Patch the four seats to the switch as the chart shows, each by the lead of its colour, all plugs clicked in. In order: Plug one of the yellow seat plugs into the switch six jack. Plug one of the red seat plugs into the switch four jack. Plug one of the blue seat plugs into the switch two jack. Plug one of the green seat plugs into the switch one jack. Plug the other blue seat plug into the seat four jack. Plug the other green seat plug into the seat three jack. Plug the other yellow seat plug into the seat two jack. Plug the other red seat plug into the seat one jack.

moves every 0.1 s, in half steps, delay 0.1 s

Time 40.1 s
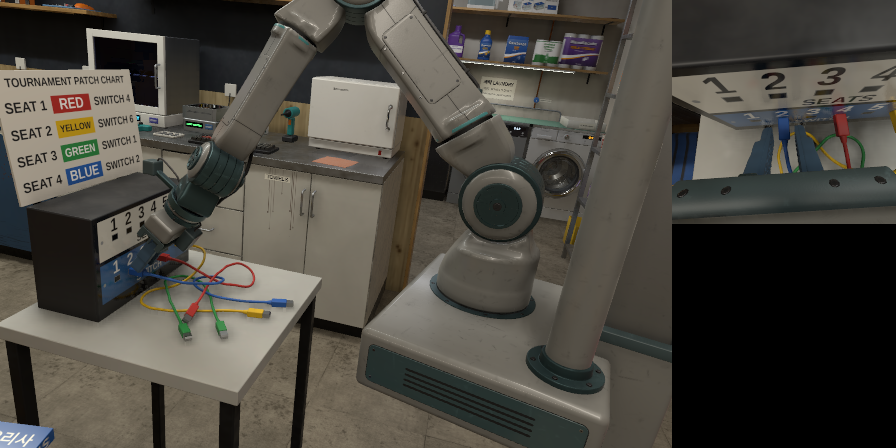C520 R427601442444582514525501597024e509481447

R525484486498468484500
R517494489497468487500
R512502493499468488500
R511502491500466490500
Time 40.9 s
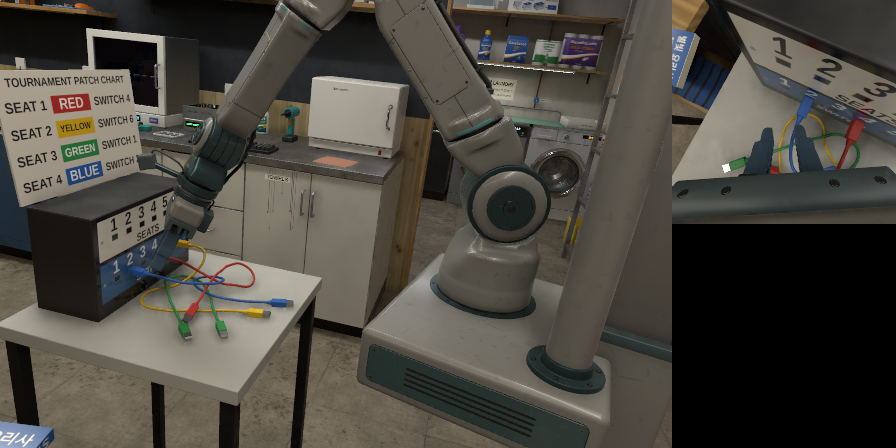C520 R435599437460591487468500595024e511476431

R517510487502430499500
R517510487500430500500e490516543
R516508485498432501500
R516508488497432502500
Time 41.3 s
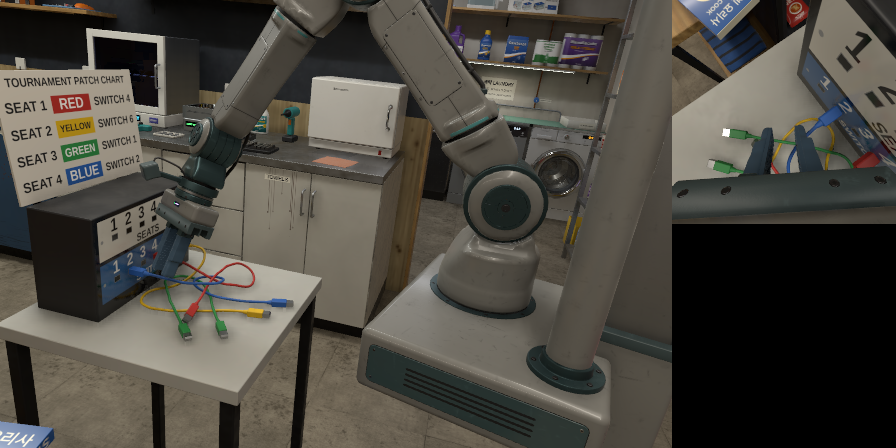C520 R438601435471591470428500569024e510478439

R517508487496432501500
R516508485496432501503
R516510485496432501500
R517510487496432501500
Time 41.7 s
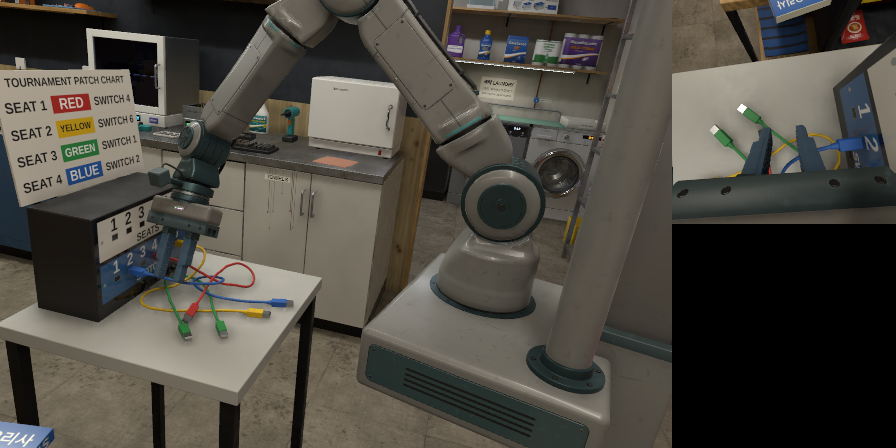C520 R442603432488590458404500528027e507482445

R517508487496432501500
R516508485494432499500
R516512485496434498500
R515516483496440498500
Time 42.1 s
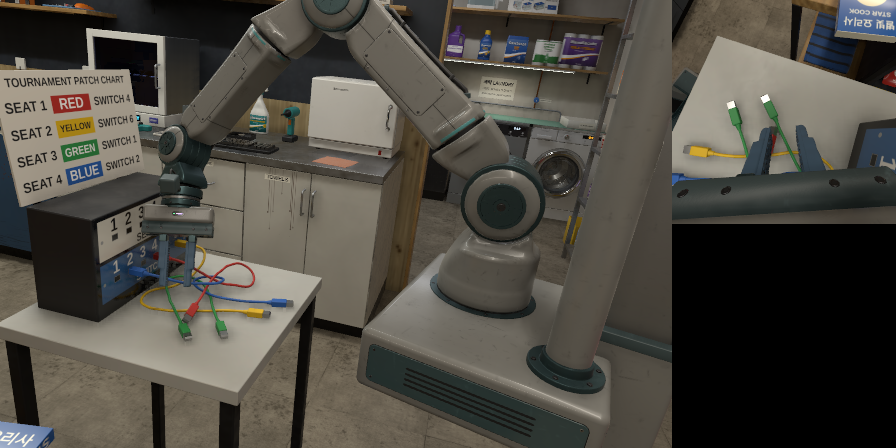C520 R445605429509588454402500480027e502488447

R515520483497454500500
R513522485497468500500
R512522486499480498500
R507518489
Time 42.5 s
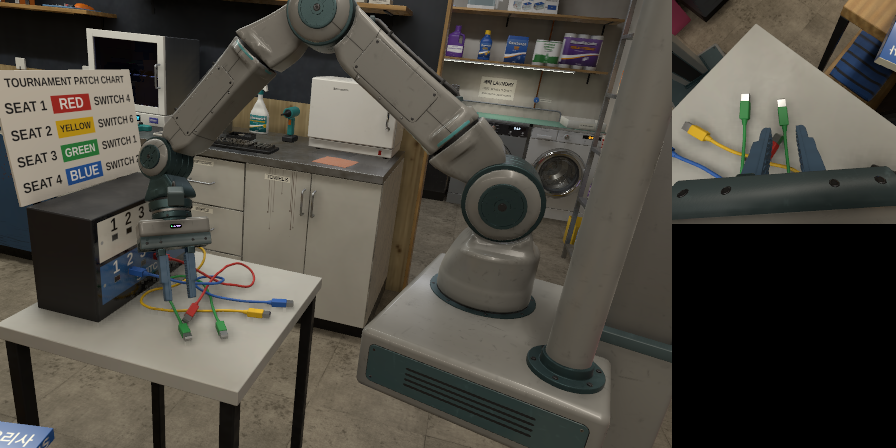C520 R448609426523587457413499451027e497494447

R504510495499498498500
hold
hold
hold
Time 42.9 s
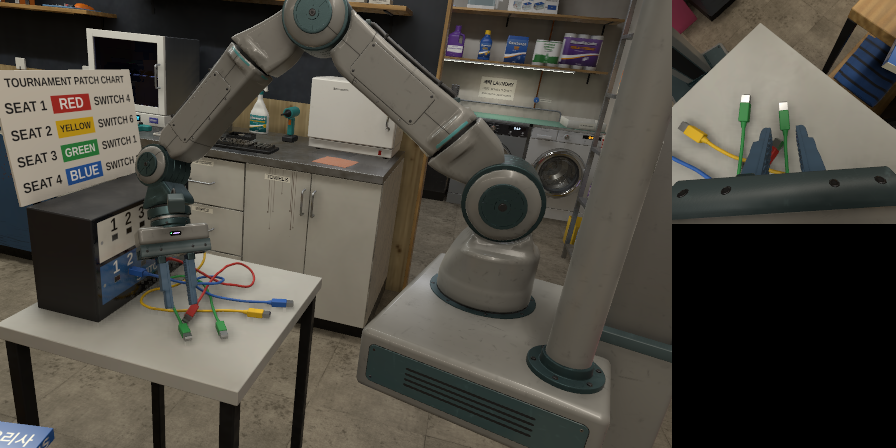C520 R449611425525587457414500450027e495496446

R502512493
R507526487501502502500
R509534483
R509532483
R507526487
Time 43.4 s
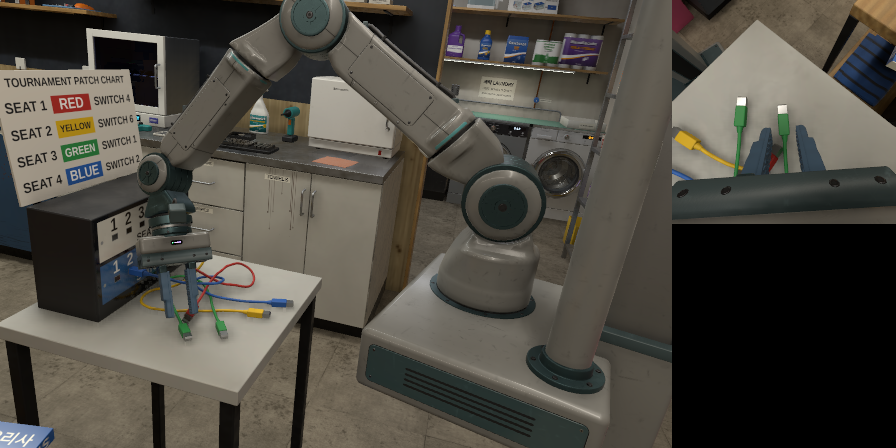C520 R450615423524587457413500450027e494497446

R505520491
R504512495
R502508496500500500473
R500504497
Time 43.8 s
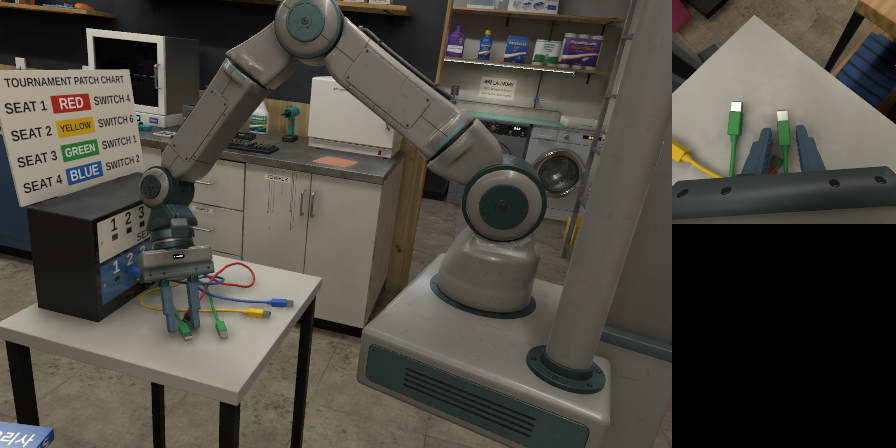C520 R451619421524587457413500450027e493499446

hold
hold
hold
R499494498500502500500
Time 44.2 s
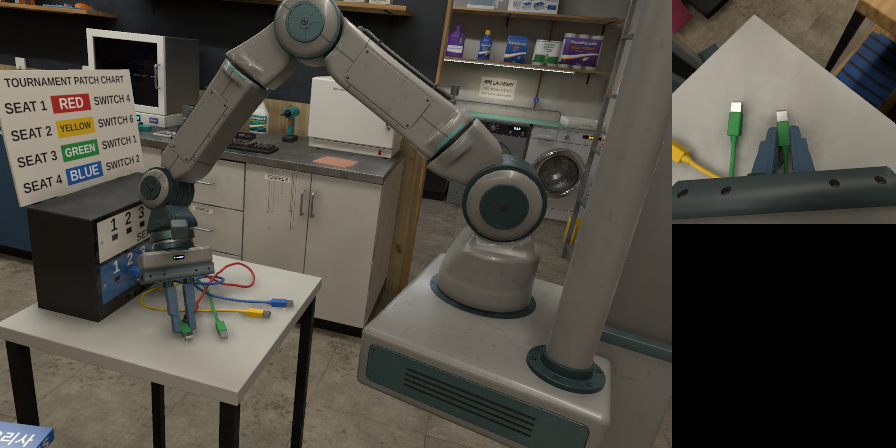C520 R451619421524587457413500450013e492499445

R499484498500506500500
R497472502500516500500
R495468506498528501500
R489472509498544501500
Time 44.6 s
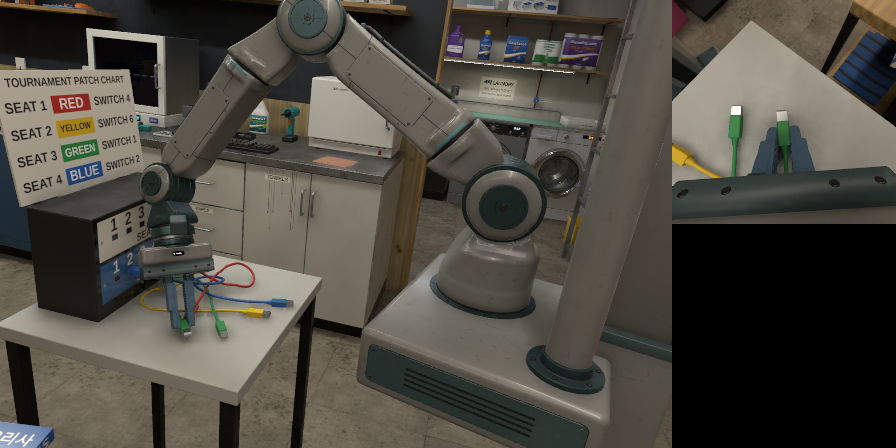C520 R451617420522587456411500455013e494497445

R485478509500556500500
R483484511500564500500
R481488512503568500500
R483490513503570500500
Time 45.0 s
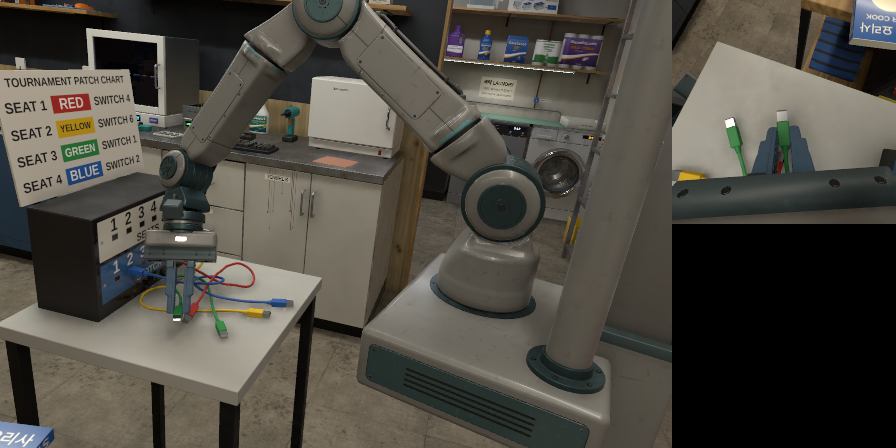C520 R448612422505587451401500489013e499491447

R481490512503570500500
R481492512504570499500
R481492512504568499500
R483492511504568499500
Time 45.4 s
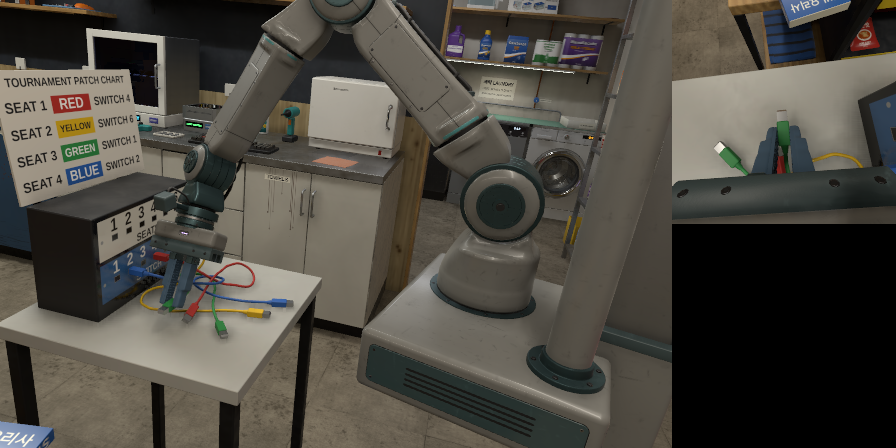C520 R444610425482588457407500538013e505485447

R483490511503568498500
R483492511502570499500
R480492510502570499500
R481492512500568500500
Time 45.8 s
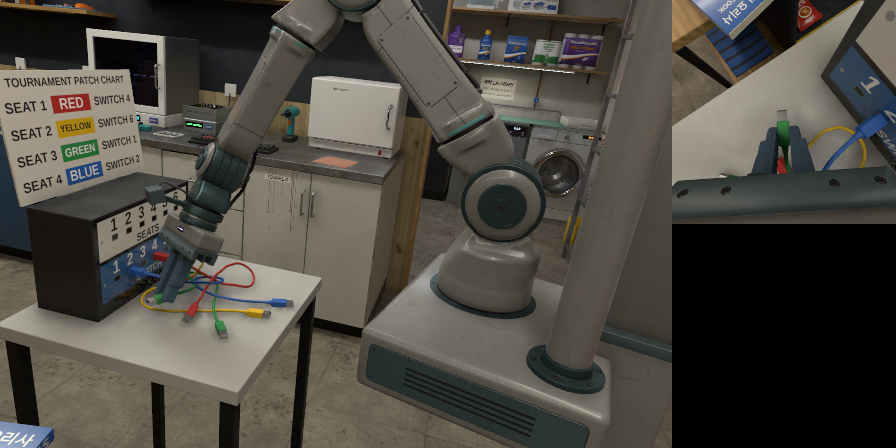C520 R440608427466589472436500577013e508481443

R481490512500568500500
R483492513500568503500e508504537
R480492510501568507500e505516562
R478492514500564513500e497524565
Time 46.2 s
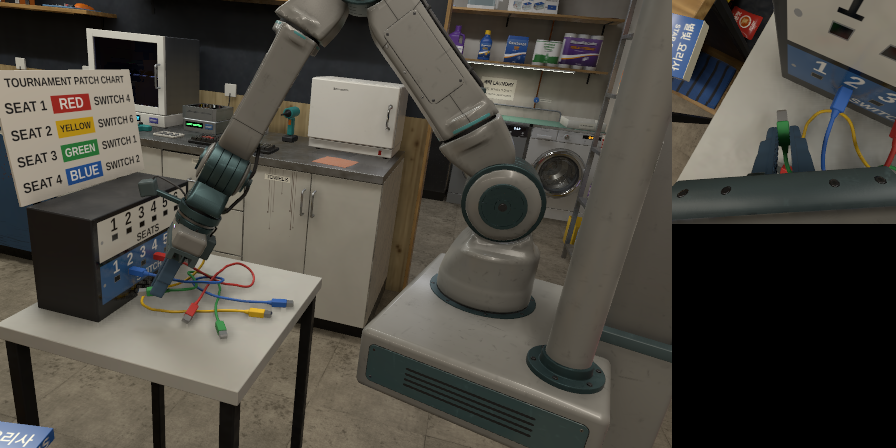C520 R436607429456590491479500598013e509480443

R474494512500558520500e486528541
R470496510503544523500e480530530
R469500512503532523500
R473502508503516518500
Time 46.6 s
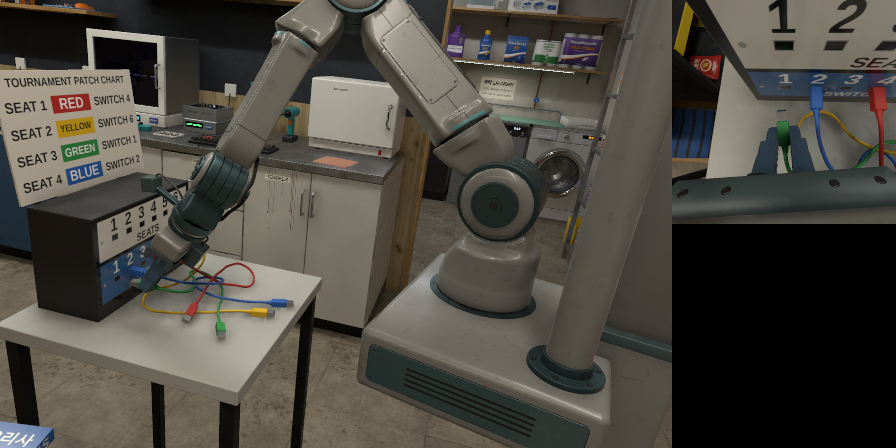C520 R432606431447584511519499598013e507485453

R481504505501506512500
R490502503502502506500
hold
hold
